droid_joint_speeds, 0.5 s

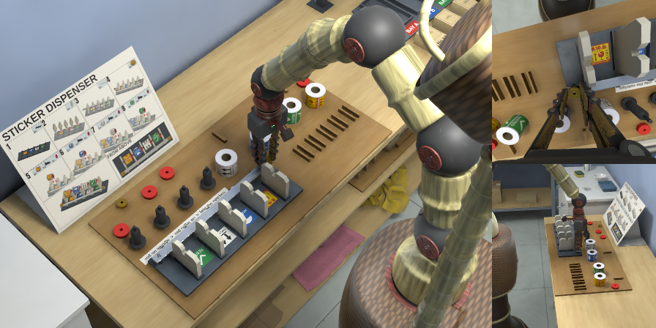R joints 12 14 36 95 0 35 3, 547 -110 73, 0 0 -100, 27 96 0, 25. Torso joints 249. Base. Camera -102 821 1492, 38 -49 -79, -80 -60 -1

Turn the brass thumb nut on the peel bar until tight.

[0.00, 0.00, 0.00, 0.00, -0.01, 0.00, 1.72, 0.84, 0.000, 0.000, 0.000, 0.000]
